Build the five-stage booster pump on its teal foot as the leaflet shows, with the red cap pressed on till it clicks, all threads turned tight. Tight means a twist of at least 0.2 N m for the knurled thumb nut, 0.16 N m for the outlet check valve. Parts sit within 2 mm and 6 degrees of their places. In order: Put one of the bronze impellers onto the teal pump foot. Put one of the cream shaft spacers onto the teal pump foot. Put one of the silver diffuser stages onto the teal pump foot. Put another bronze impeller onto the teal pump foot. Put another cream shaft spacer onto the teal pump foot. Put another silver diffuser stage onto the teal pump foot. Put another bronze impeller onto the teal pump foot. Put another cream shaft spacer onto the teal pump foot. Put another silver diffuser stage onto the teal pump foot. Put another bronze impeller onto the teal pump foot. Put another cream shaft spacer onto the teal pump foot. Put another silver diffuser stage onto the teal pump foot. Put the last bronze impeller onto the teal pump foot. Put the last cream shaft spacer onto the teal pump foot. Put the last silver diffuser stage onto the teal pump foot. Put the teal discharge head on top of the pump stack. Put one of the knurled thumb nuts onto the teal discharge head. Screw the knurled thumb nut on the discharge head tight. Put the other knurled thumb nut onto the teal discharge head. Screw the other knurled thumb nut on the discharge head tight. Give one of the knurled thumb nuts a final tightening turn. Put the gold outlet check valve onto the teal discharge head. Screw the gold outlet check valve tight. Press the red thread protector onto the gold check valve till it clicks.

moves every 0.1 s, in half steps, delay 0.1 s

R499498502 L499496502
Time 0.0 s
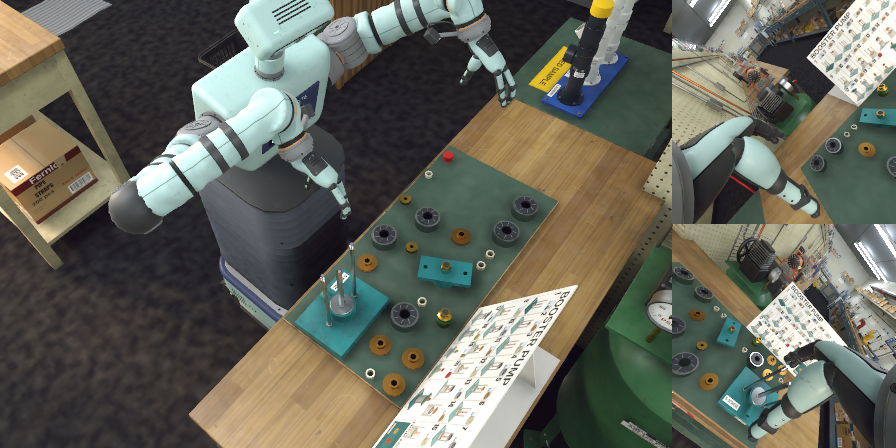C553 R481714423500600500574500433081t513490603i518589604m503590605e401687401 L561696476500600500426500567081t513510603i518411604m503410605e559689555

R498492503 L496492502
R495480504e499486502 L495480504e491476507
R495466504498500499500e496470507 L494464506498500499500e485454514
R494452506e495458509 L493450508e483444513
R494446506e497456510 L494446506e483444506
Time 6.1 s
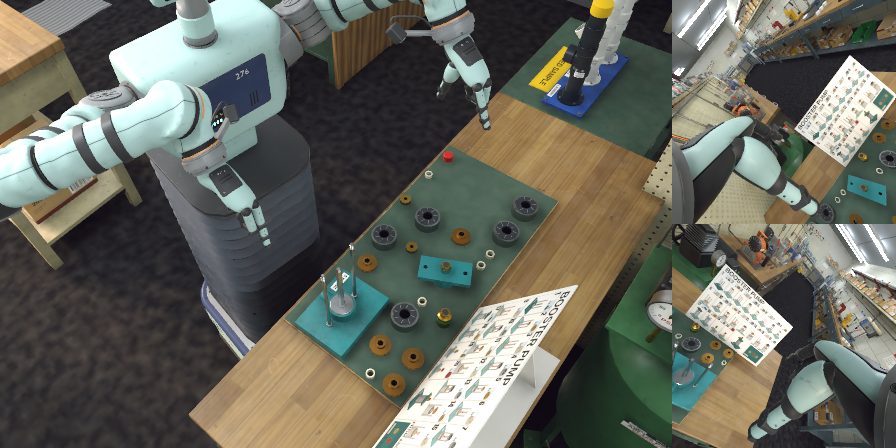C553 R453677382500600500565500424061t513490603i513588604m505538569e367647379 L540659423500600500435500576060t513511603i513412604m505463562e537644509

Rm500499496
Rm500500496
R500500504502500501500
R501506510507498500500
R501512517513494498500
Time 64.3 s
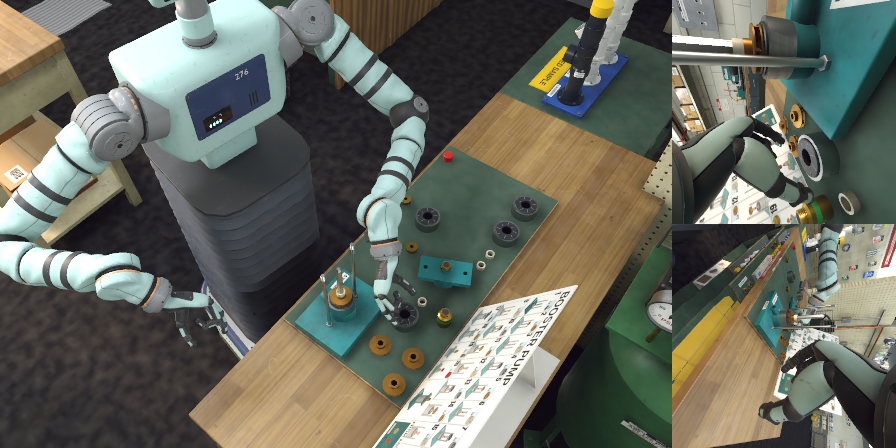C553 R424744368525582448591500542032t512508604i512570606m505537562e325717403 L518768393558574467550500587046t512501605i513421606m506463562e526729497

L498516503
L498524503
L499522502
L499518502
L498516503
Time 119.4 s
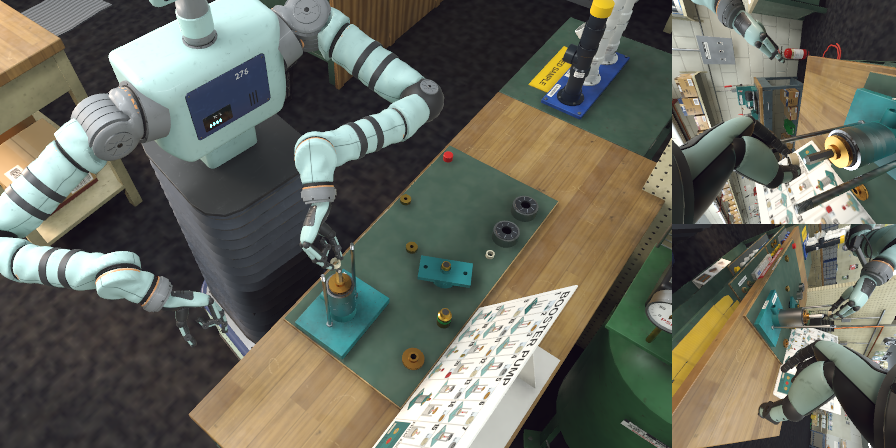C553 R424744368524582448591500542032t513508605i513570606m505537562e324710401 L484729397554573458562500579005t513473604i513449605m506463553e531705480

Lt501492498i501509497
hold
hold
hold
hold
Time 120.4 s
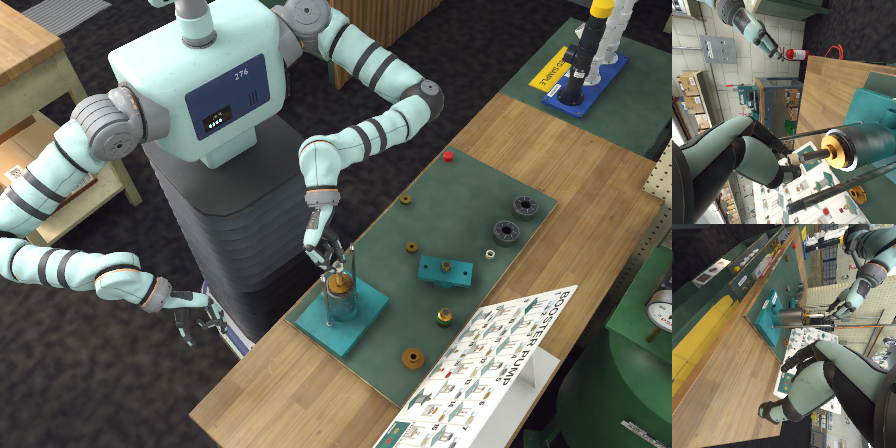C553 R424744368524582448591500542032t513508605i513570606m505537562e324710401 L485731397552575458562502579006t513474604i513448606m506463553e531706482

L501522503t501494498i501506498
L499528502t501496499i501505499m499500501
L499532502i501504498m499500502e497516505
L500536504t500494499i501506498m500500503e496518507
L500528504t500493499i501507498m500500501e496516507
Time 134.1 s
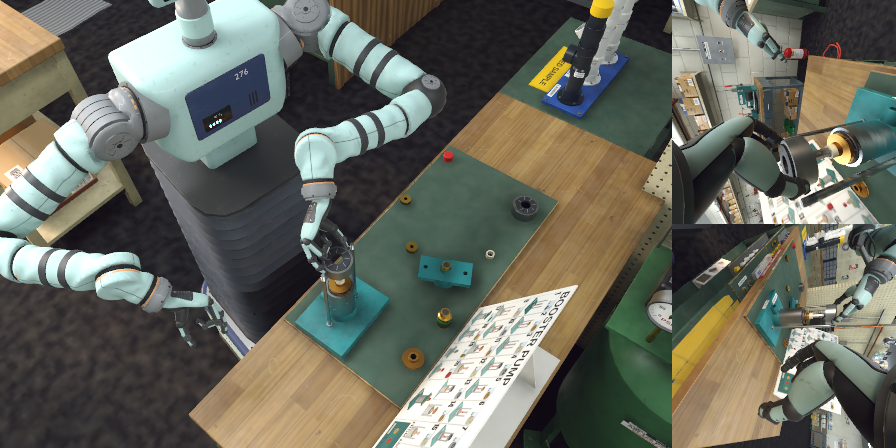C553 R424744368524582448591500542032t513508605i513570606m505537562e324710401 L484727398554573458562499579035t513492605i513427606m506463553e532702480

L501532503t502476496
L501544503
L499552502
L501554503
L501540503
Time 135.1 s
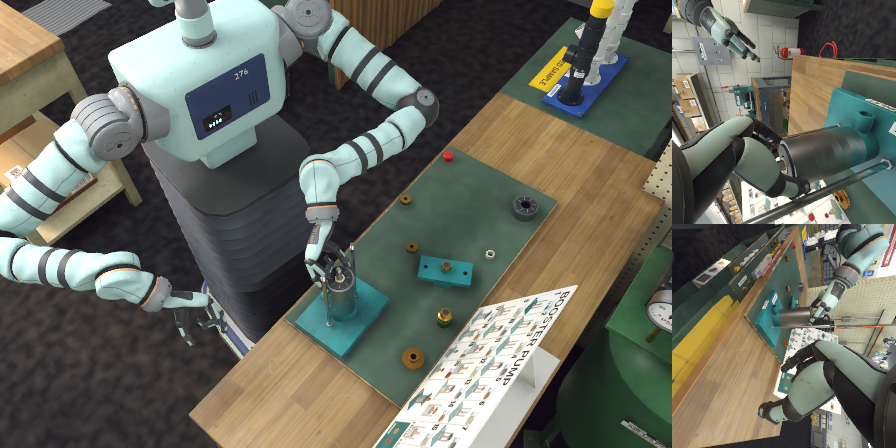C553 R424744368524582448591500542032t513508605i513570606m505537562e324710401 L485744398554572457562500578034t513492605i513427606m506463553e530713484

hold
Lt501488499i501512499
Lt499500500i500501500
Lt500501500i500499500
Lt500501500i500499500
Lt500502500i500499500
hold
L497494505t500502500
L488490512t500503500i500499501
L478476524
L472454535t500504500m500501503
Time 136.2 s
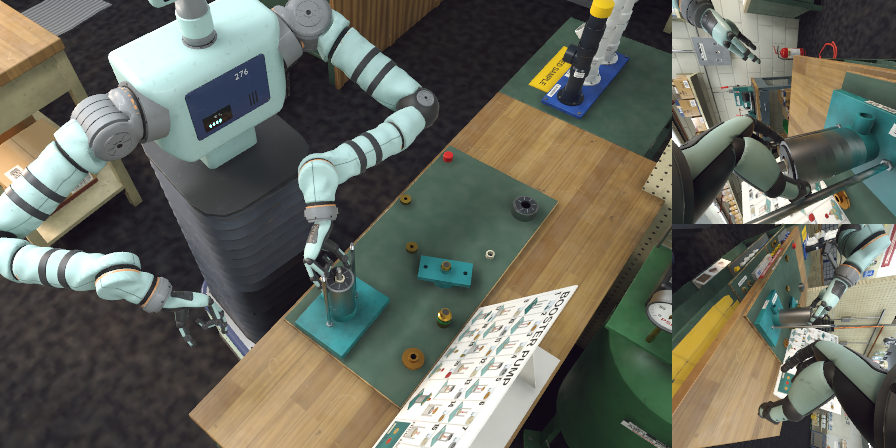C553 R424744368524582448591500542032t513508605i513570606m505537562e324710401 L484744398554572457562500578038t513494605i513424606m506463553e529713484

L491432534t500503500i500501499m500500505
L527418525500502500500t500502500i500502499m500500505e534440513
L560420508502504501500i500501499m500500505e544430528
L578436491502506501500m500500504e539440537
L578474470t500499500i500499500m500500503
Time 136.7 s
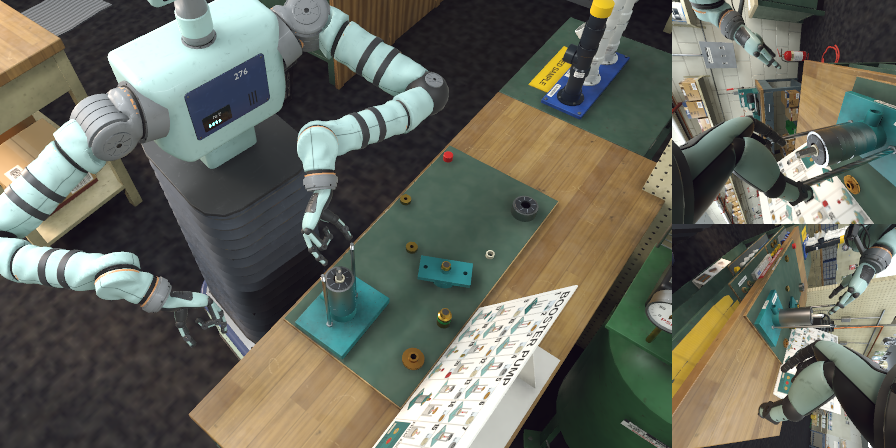C553 R423744368525582448591500542032t513508605i513570606m505537562e324710401 L486727404553572456564500577041t513498605i513425606m506463559e535703487

L566522451502504501500
L556556440502504501500m500500501
L550568436499504502500
L547572437499504502500
L546574442500504500500
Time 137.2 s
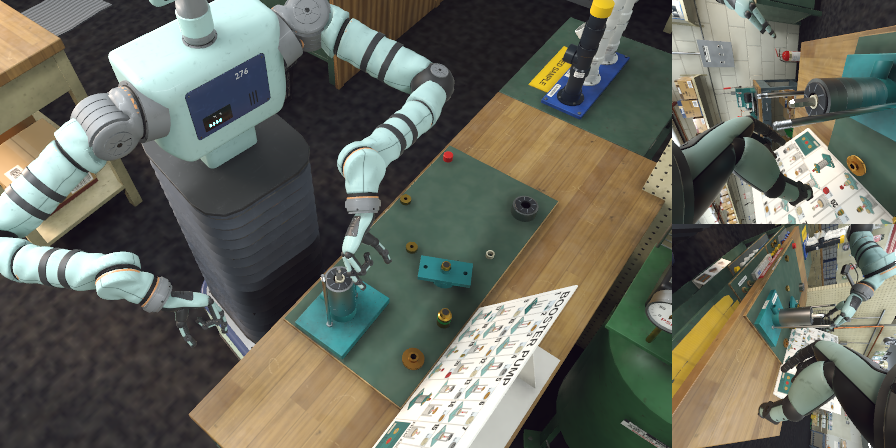C553 R424744368524582448591500542032t513508605i513570606m505537562e324710401 L504734390551574455567500575041t513497605i513424606m506463562e536703489

L546576446498504499500
L544582449497504501500
L540588456500504500500
L538592464500504500500
L533582473500504500500
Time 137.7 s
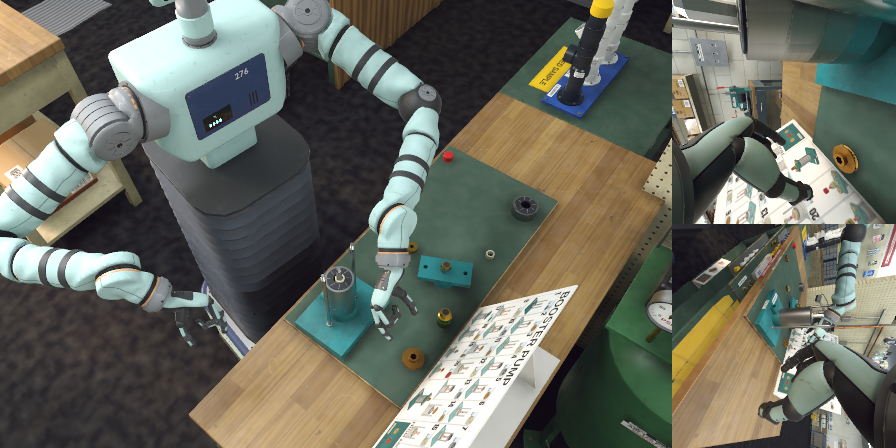C553 R424744368524582448591500542032t513508605i513570606m505537562e324710401 L516756375549574454569499572041t513497605i513424606m506463562e529710481

L524564484
L514540492
L505516499
hold
hold
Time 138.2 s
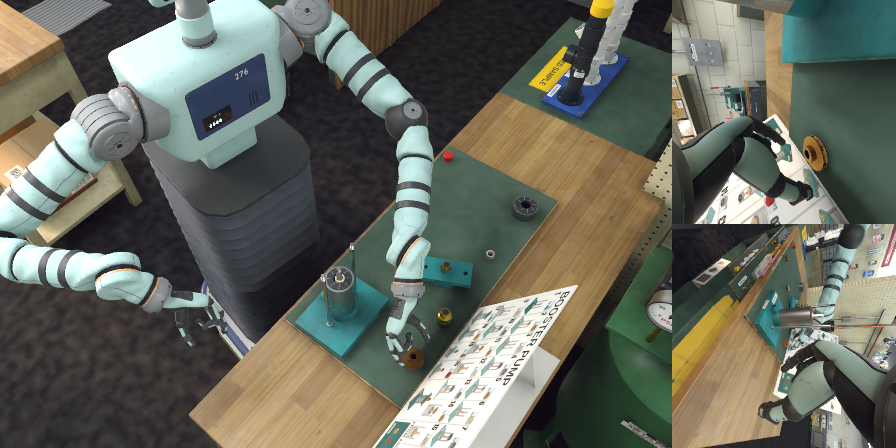C553 R424744368524582448591500542032t513508605i513570606m505537562e324710401 L522771370548574453571500571041t513497605i513424606m506463562e523712474

hold
hold
L497512505t500496500i500504500
L495526504
L495526504t500499500i500501500
L497520505499500502500t500491500i500509500m500500499
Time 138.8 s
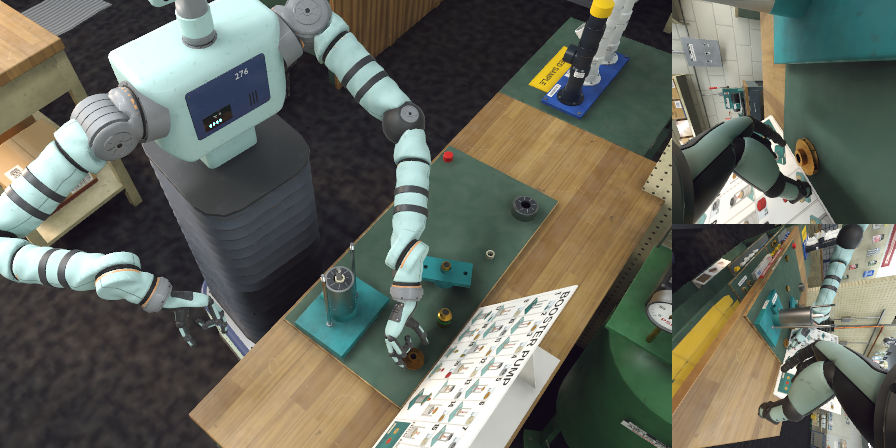C553 R424744368524582448591500542032t513508605i513570606m505537562e324710401 L522775370548574453571499571037t513494605i513427606m506463562e521714474

L500518504t499500500i500501500m500500501
L500516504t500491499i500510499m500500499
L498508503t500503500i500497500m500500501
Li500496500
Lt501505500i500494500
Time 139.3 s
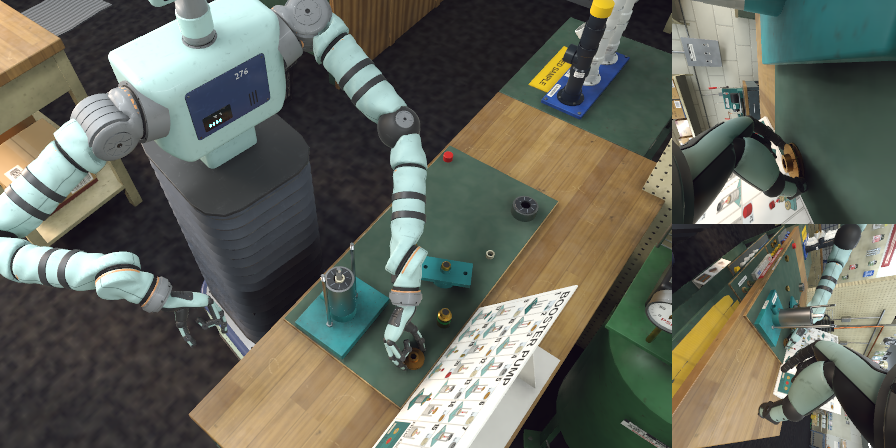C553 R424744368524582448591500542032t513508605i513570606m505537562e324710401 L521780370547575453571500571030t512490605i512432605m506463562e519716473

Li500495500
Lt502503500i501496500
Lt502503500
Lt502498500i501501500
Lt501495500i500504500
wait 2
Lt501496500i500505500
Lt501496500
hold
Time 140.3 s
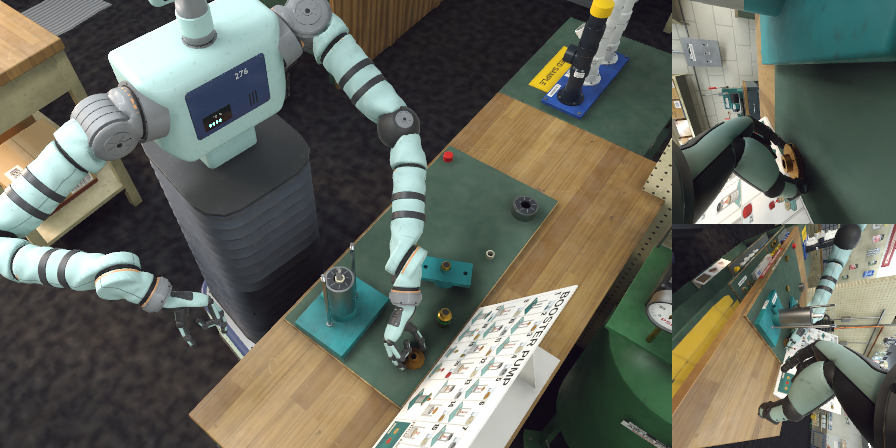C553 R424744368524582448591500542032t513508605i513570606m505537562e324710401 L521780370547575453571500571031t511491604i512431605m506463563e518716473

Lt501496500i501505500
Lt502496500i501506500
Lt502496500
Li501504500
Lt502490499i502509499m500500498
Lt502484498i502515497m500500497
Lt502483497i502517496
Lt502483497i502518496m500500497
Lt502482497m500500497
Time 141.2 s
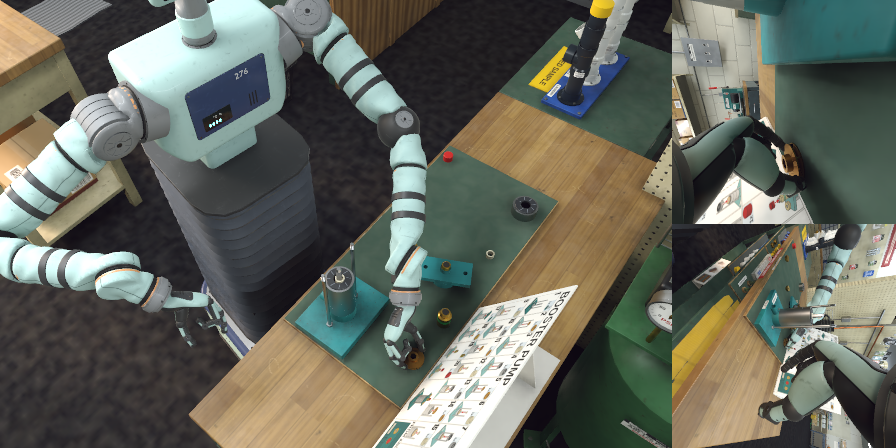C553 R424744368524582448591500542032t513508605i513570606m505537562e324710401 L521780370547575453571500571025t511487604i512436605m506463560e518716473

L501494503
L501480503m500500497
L499460506t502485498i502514498
L485434514t501490499i501509499m500500498
L475412522500498500500t501491499i501508499m500500498
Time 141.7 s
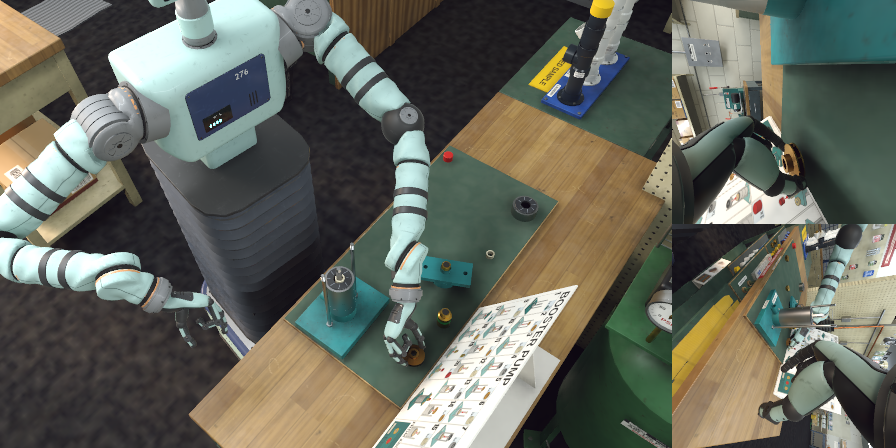C553 R424744367524582448591500542032t513508605i513570606m505537562e324710401 L521774370547575453571500571025t512487605i513436605m506463556e521714474

L467404527500494500500t501489498i501511498m500500498
L463402531500494500500t501487498i501513498m500499498
L460402532500494500500t501485498i502514498
L459402529500494500500t501484497i502515497
L459404529500494500500t501482497i502517497
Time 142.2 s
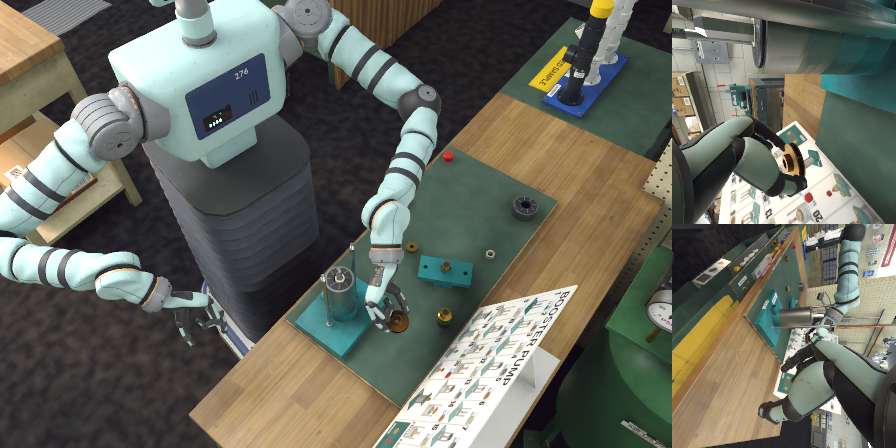C553 R424744368524582448591500542032t513508605i513570606m505537562e324710401 L512749378550574455567500574026t512487604i513436605m506462553e530709482

L457406533500494500500
L451410539499494502500
L444416543500494500500
L435430550502494501500
L428444555502492501500
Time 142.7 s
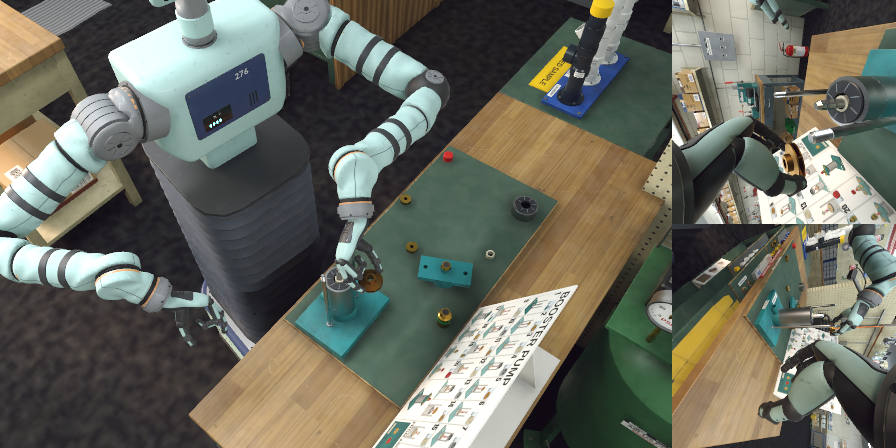C553 R424744368524582448591500542032t513508605i513570606m505537562e324710401 L498725387552574458563501578025t512487604i513436606m506462553e534701483

L423460559500492500500
L424478557500494500500
L450520538502494501500
L483556513502494501500
L508550495
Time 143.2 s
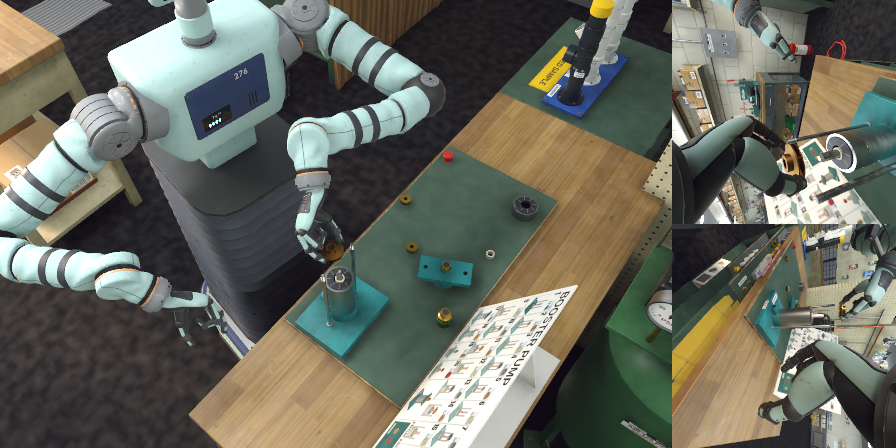C553 R423744368524582448591500542032t513508605i513570606m505537562e324710401 L482723399554574461557501582025t512487604i513436606m506462553e531699478

L522528487
L517512491
hold
hold
hold
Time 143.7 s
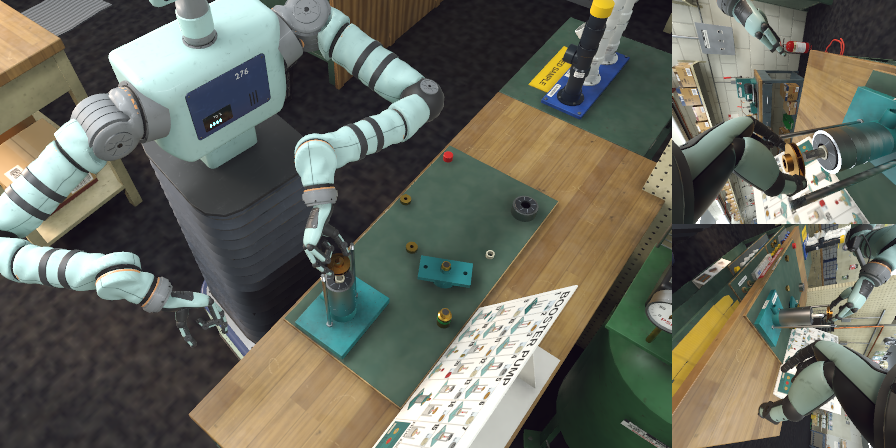C553 R424744368524582448591500542032t513508605i513570606m505537562e324710401 L485730397554575462557501582025t512487604i513436606m506462553e531704480

hold
hold
hold
L500502500500496500500
L498510499498492499500
L500516500
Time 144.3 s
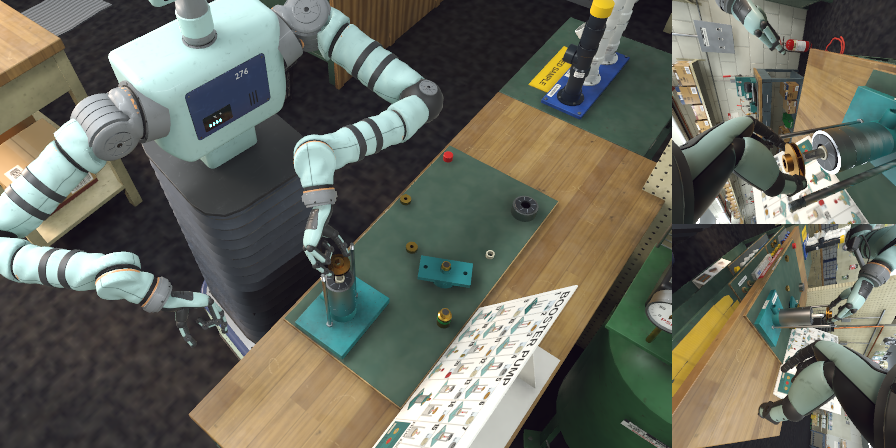C553 R424744368524582448591500542032t513508605i513570606m505537562e324710401 L485730397555575463555501584025t512487604i513436606m506462553e530704479

L499520502500498500500
L501526503
L501532503
L501530503
L501520503
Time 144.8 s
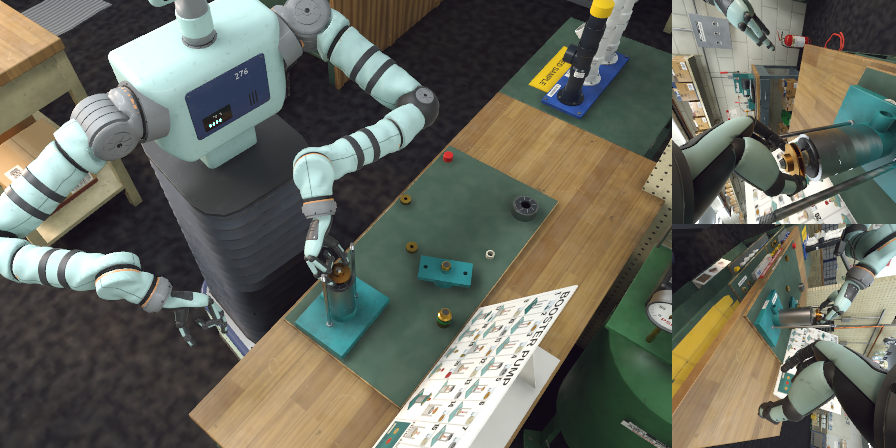C553 R424744368524582448591500542032t513508605i513570606m505537562e324710401 L485738396556574464553501585025t512487604i513436606m506462553e529709480

hold
hold
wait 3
L500498504t501491499i501509499
L497496505t499500500i500501500
L491492511t500501500i500499500
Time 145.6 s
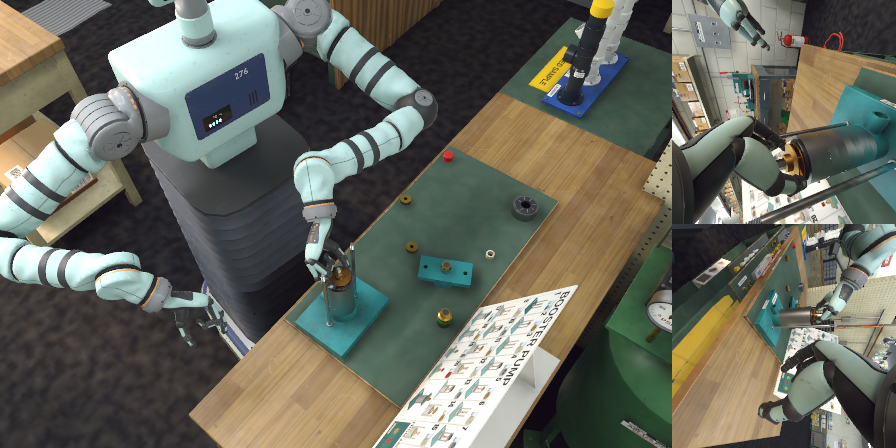C553 R424744368524582448591500542032t513508605i513570606m505537562e324710401 L485740397556574464553501584026t512487605i513435606m506462553e528711481

L484486519t500502500i500499500e500494493
L475476534t500502500i500499500e502492497
L478468552t500503500i500498500
L511470567500496500500t501503500i500496500m500501504
L550480576500494500500m500502506
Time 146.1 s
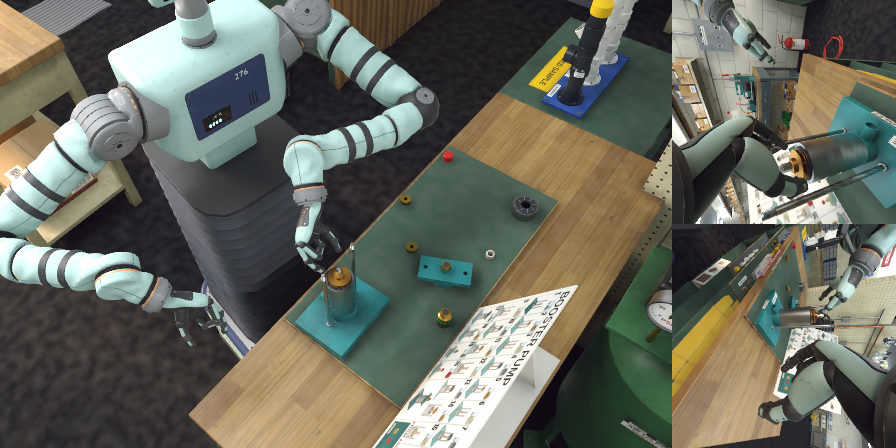C553 R424744368524582448591500542032t513508605i513570606m505537562e324710401 L481735405556574464554501584030t512490605i513432606m506462553e529710481

L572488578501494498500m500501506
L579494575501492498500m500500505
L584506562500492500500m500500504
L589518551502492501500
L592530536501492498500
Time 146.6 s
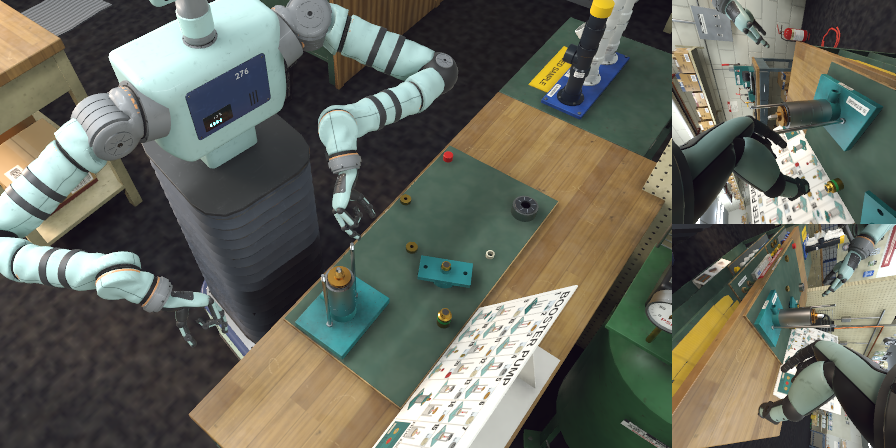C553 R424744368524582448591500542032t513508605i513570606m505537562e324710401 L499734422558574467549501587032t513492605i513430606m506464561e541707504

L593540523501492498500
L593546516500494500500
L591546512500494500500e503488553
L592548510500494500500
L592548510500494500500
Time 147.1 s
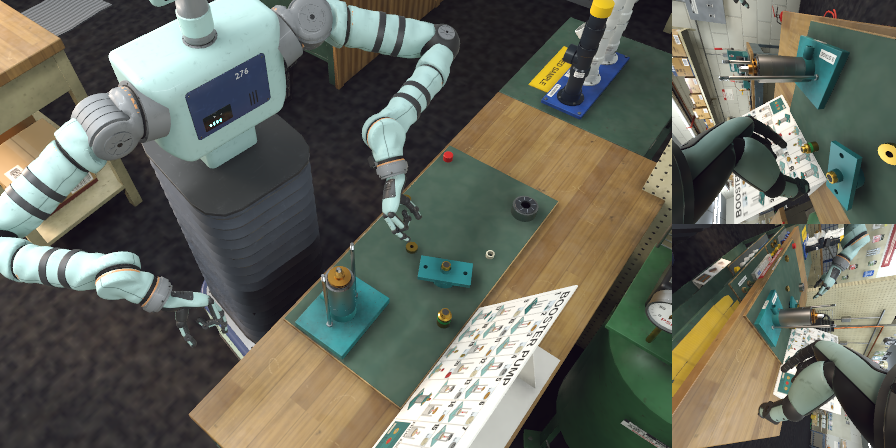C553 R424744368524582448591500542032t513508605i513570606m505537562e324710401 L526747428560574471543500590032t513492605i513430606m506464562e544704525

L591548512500494500500
L591546512500494500500
L589546511499494497500
L589546511499494497500
L589548511500494500500
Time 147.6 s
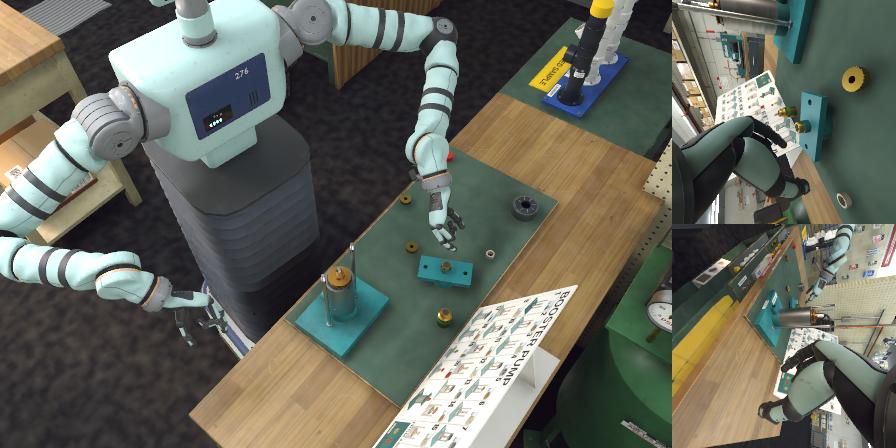C553 R424744368524582448591500542032t513508605i513570606m505537562e324710401 L552761431562574475538500593032t513492605i513430606m506464562e544704532

L584544511500494500500
L567534509500494500500
L547524507
L525512505
L506500501
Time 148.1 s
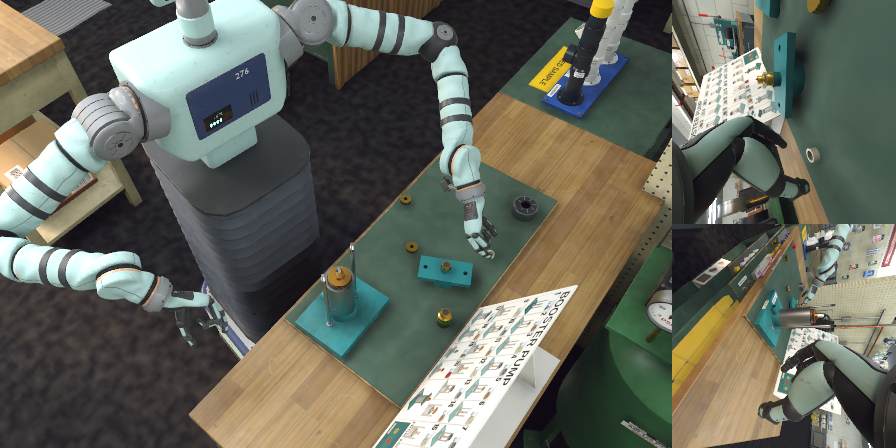C553 R424744368524582448591500542032t513508605i513570606m505537562e324710401 L570771433563575478534500594032t513492605i513430606m506464562e543705530

hold
hold
L499496502
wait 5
L498498499
hold
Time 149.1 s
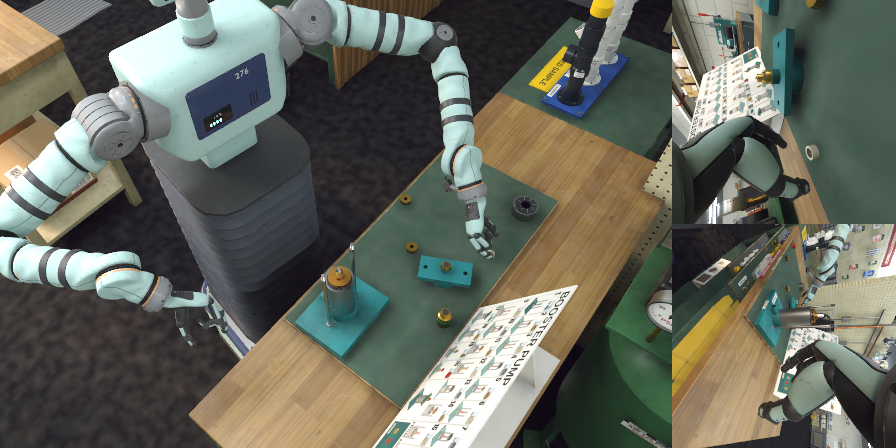C553 R424744368524582448591500542032t513508605i513570606m505537562e324710401 L571771433563574478534500594032t513492605i513430606m506464562e543705529

hold
hold
L497510501t500495500i500505500
L495522497498500499500i500509500
L497524498i500504500
L498520499t500496500i500505500
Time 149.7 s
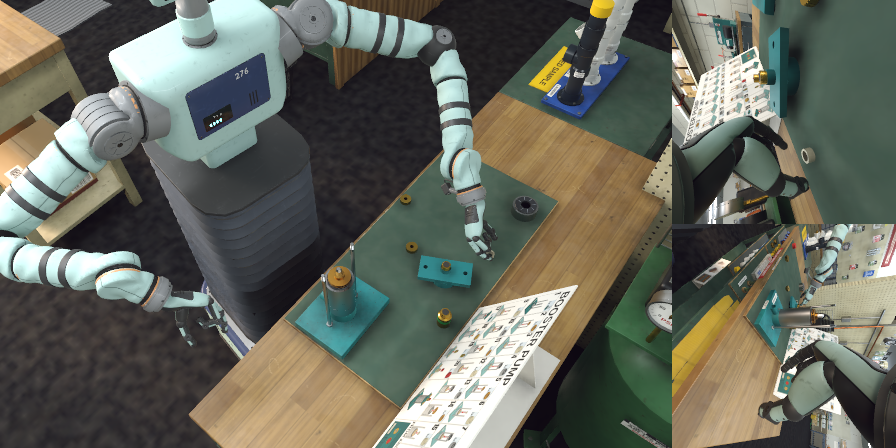C553 R424744368524582448591500542032t513508605i513570606m505537562e324710401 L570773432563574478534500594029t513490605i513432606m506464562e543708529

L497518501t500496500
L499516502t500496500
L499508502i500504499
Lt500498500i500500499
hold
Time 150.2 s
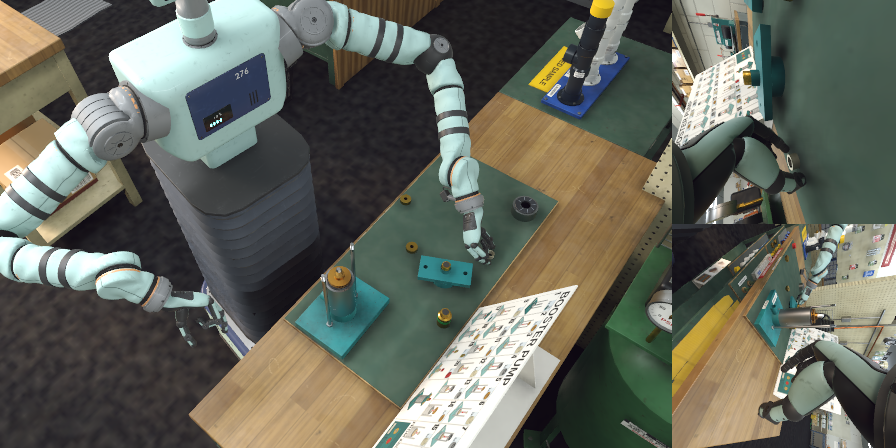C553 R424744368524582448591500542032t513508605i513570606m505537562e324710401 L570779432563574477534500594020t513484605i513439606m506464562e541712528

hold
Lt501498500
hold
Lt501496500i500501501
Lt500494500i500507501
Li500510501
Lt500494500i500506500
Lt500495500i500505499
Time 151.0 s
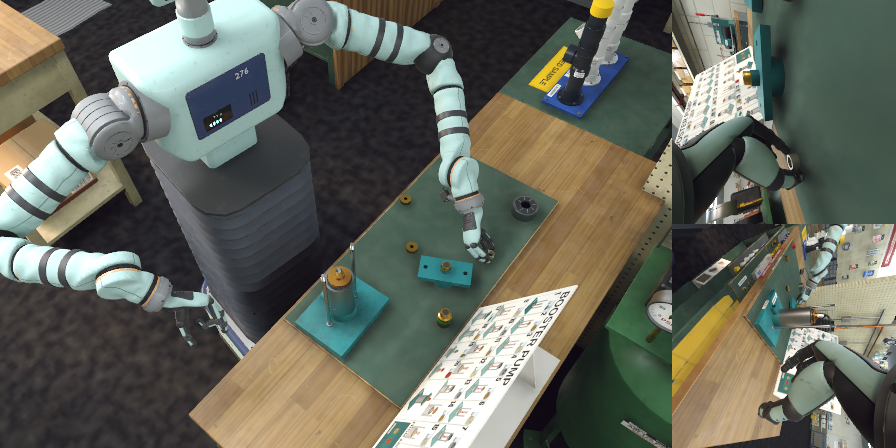C553 R424744368524582448591500542032t513508605i513570606m505537562e324710401 L570779432563574477534500594014t512480605i513442606m506464562e541712527

Lt500497500
Lt501496498i501507498
Lt501494498i501510498m500500497
Lt501494498
hold
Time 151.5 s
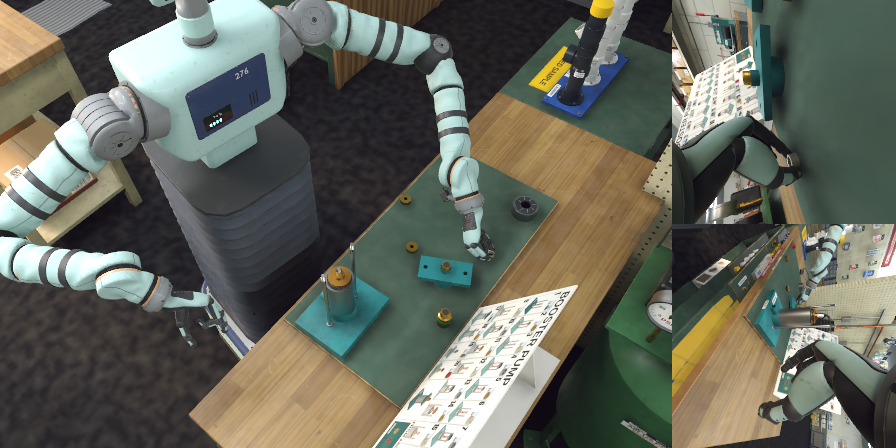C553 R424744368524582448591500542032t513508605i513570606m505537562e324710401 L570779432563574477534500594006t512476604i513449605m506464562e541712528

L499494502i501507498m500500497
L499480502i501506498
L495462501t501495499i501505499m500500497
L469452500500502500500t501496499i501504499
L441448502500504500500m500499499
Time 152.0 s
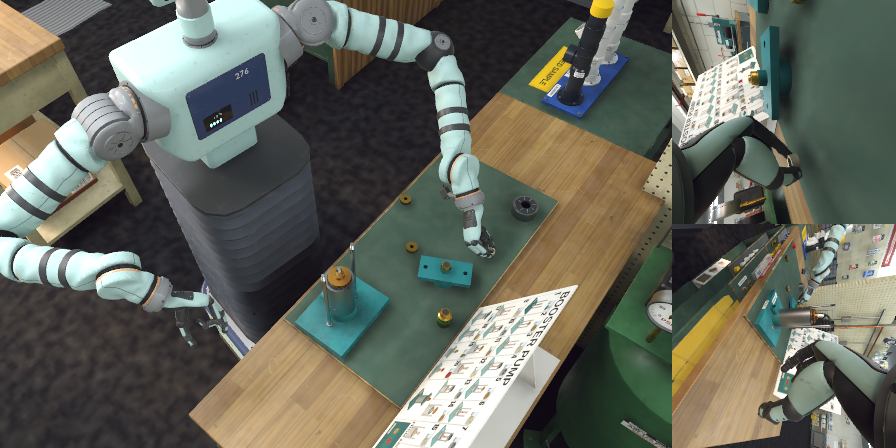C553 R424744368524582448591500542032t513508605i513570606m505537562e324710401 L570777432563574477534500594006t512476604i513450605m506464557e542710528

L420454501500506500500t500497499e504484516
L407462500500508500500m500500501
L401466499500508500500t500495499
L402466500500508500500t501493498i501505498
L402466500500508500500t501490498i501508497m500499498
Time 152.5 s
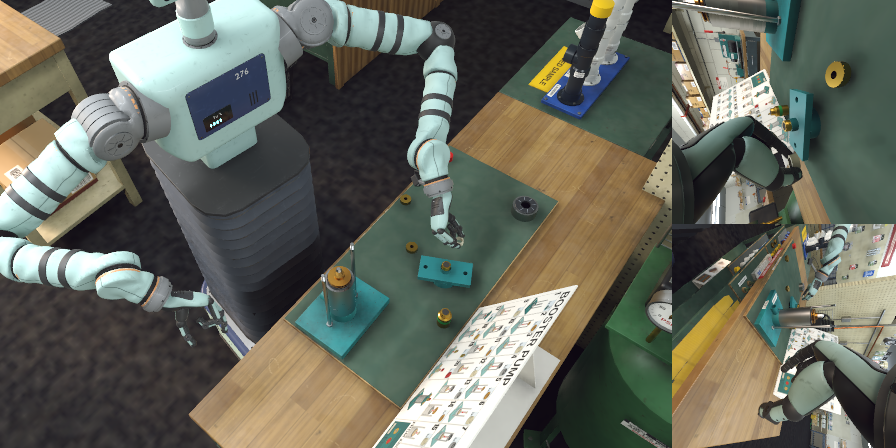C553 R424744368524582448591500542032t513508605i513570606m505537562e324710401 L548764432562574474539500592007t512477604i514450606m506463557e543707532

L401468499500508500500t501489498i501509497m500500498
L401468499499508502500t502486496i502513495m500500498
L402466500501508503500t502486496i502514495m500500498
L403466498500508500500t501489497i501512496
L403468498500508500500t501493498i501509497
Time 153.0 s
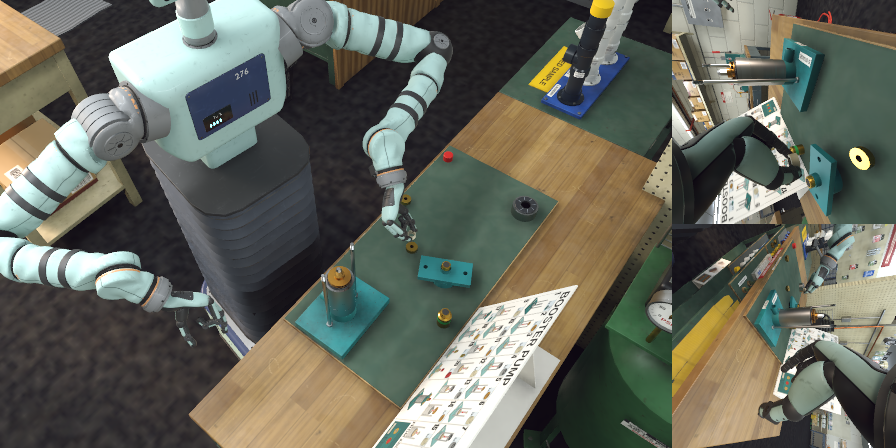C553 R424744368524582448591500542032t513508605i513570606m505537562e324710401 L521755431560574469546500589006t513475604i514450605m506463554e541712528

L403466498500508500500t501497499i501504499
L404464497500508500500t501498499i501503499m500500501e483526434
L410460483500508500500i500503499m500500502
L417456467500510500500t500496499m500500503
L433450448500510500500t500493499i500505499
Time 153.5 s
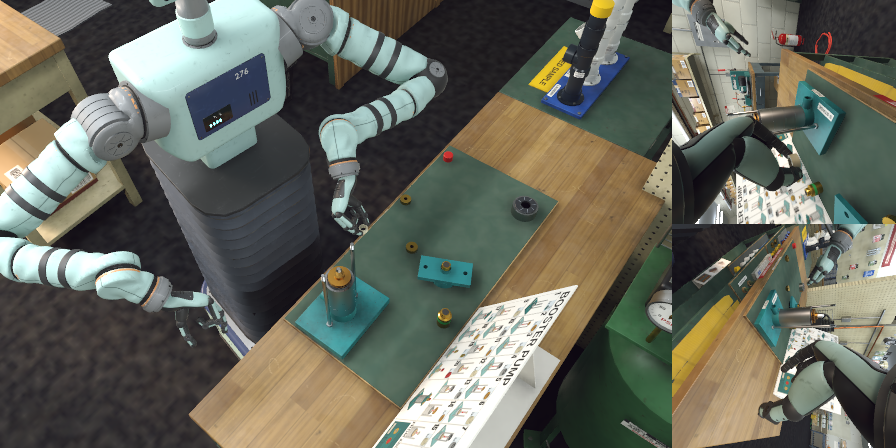C553 R424744368524582448591500542032t513508605i513570606m505537562e324710401 L495746429558574465552500585008t513477604i513450605m506463554e537720512

L451446434500508500500i501506498m499500500
L469446423500508500500t501492499i501507498m500500498
L481448419500508500500i501508497
L491452422499508502500t501492498i501508498
L497462431499508502500t500493498i501507498
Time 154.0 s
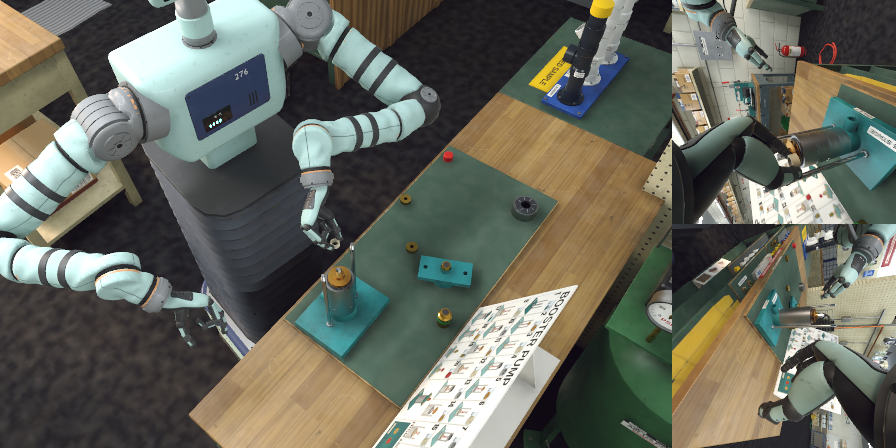C553 R424744367524582448591500542032t513508605i513570606m505537562e324710401 L483733409555574461559499581007t513476605i513450605m506463555e530715487

L511480451t500494498i501506498
L523496469497502501500t500495499i501506498
L518500485t501496499i501505499m499500501
Lt501495499i501504499m499500502
hold
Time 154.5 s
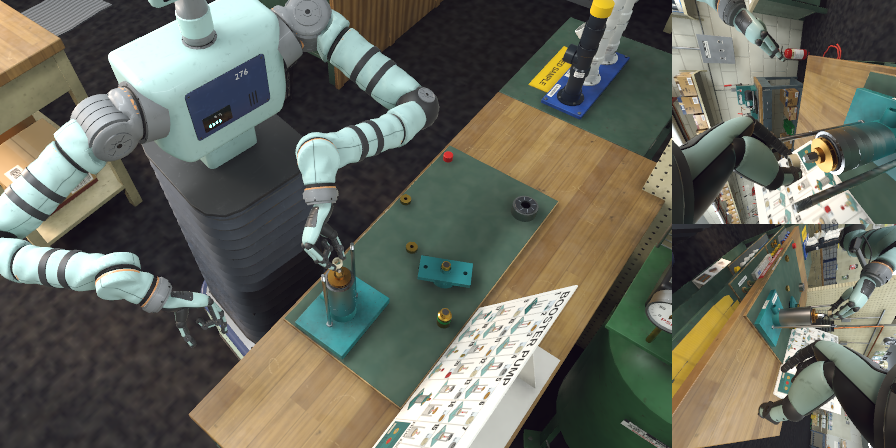C553 R424744368524582448591500542032t513508605i513570606m505537562e324710401 L485729397553574459562500579007t512477605i513450605m506463554e529710481

Lt500496499m500500502
hold
hold
Lt501495499
hold
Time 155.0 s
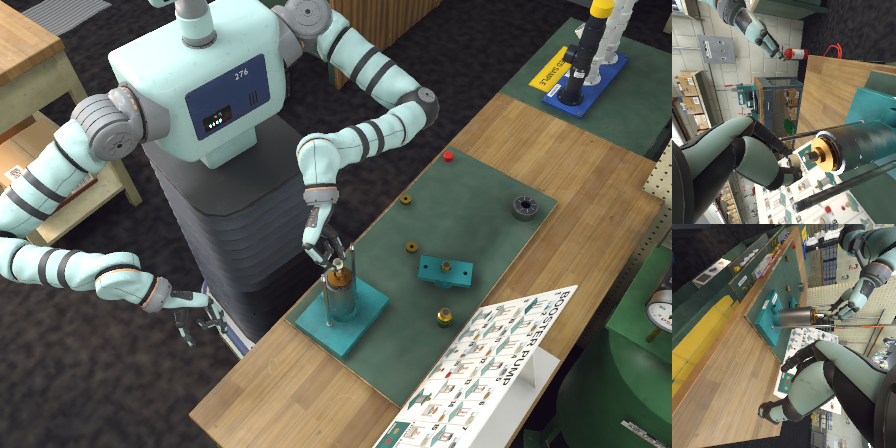C553 R424744368524582448591500542032t513508605i513570606m505537562e324710401 L485729396553574458562500579007t512477604i514450606m505463557e529711481

hold
hold
hold
L501498505
hold
hold
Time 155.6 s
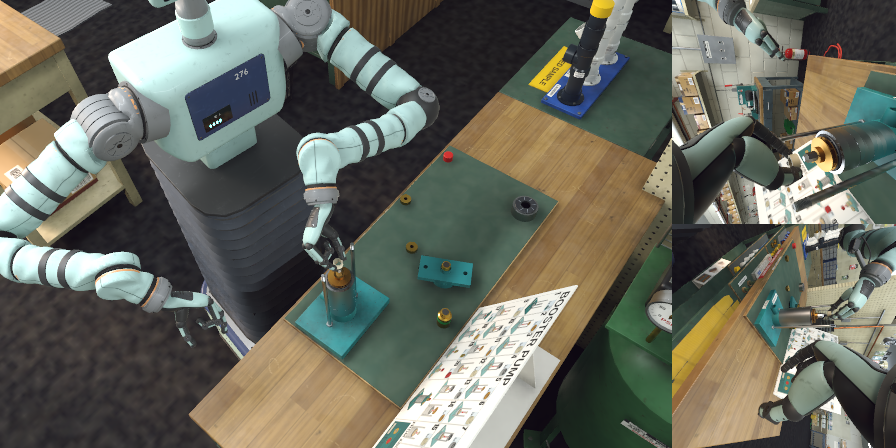C553 R424744368524582448591500542032t513508605i513570606m505537562e324710401 L485729397553574458562500579007t513477604i514450606m505463557e529711481

L501496503
hold
L499498502
L500504500497500501500
L500510500495500501500
L499512502
L501514503
